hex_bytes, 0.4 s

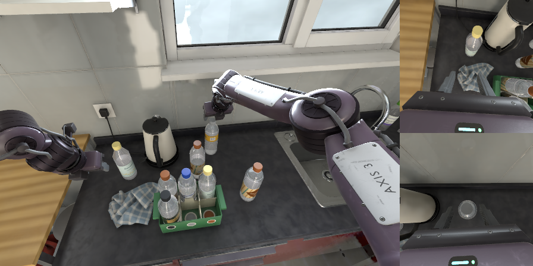R 61 505 634, -12 86 50, 97 0 23, 63. L -339 489 340, -6 90 42, 99 0 16, 52. Base. Head 0 44. Camera 1530, 0 69 72, 100 0 0

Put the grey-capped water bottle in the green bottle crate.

78780C9437F87FF80D9078047FE806800800800879800800800800800
